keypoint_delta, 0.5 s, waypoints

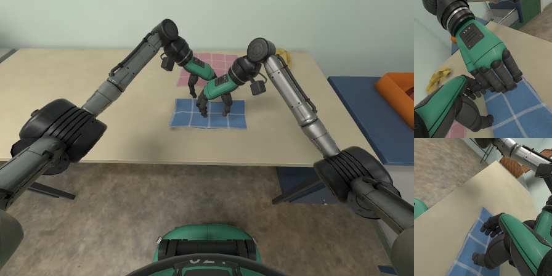R 26 385 355, 1 100 -1, -100 1 1, 49, tips 15 15 124, 21 79 125, 4 79 125, -12 80 122, -28 82 109. L -13 385 445, -1 100 -1, -100 -1 1, 49, tips 15 -15 124, 21 -79 125, 4 -79 126, -13 -80 122, -28 -81 109. Base. Head 0 45. Camera 1216, 0 83 55, 100 0 0

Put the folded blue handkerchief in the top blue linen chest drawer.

R480512500496500499505500500t500500500i500500500m500501500r500499500l500500500 L524512501495501502504501500t500499500i500500500m500500500r500500500l500500500 B500500500 E502500
